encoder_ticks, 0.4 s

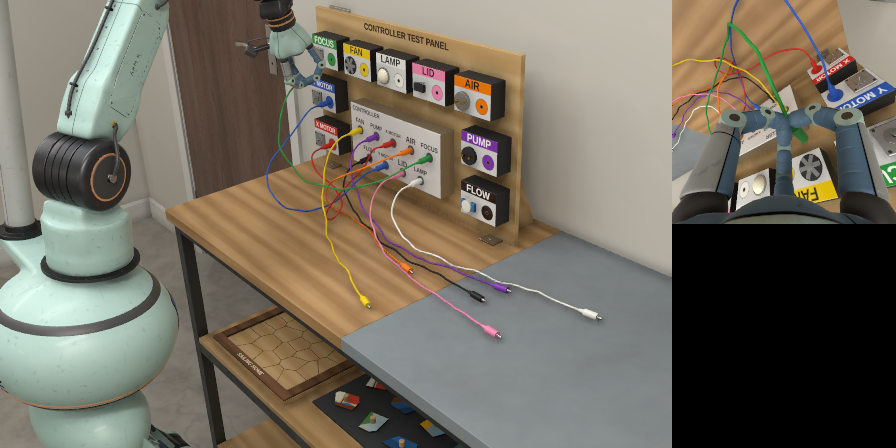R joints -23 28 77 -13 55 7, 587 207 270, 27 -3 -96, 90 36 25, 0, tips 0 -1 132, 9 9 132, -8 5 131. Torso joints 290. Base. Camera -433 -1264 828, 53 72 -45, 79 -62 -7
1789,2371,2921,1905,2673,2132,0,0,-1,132,9,9,132,-8,5,131,290,0,0,2048

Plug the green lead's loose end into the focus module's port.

1776,2444,2787,1915,2719,2075,14,0,17,116,-13,-7,110,12,-7,111,290,0,0,2048
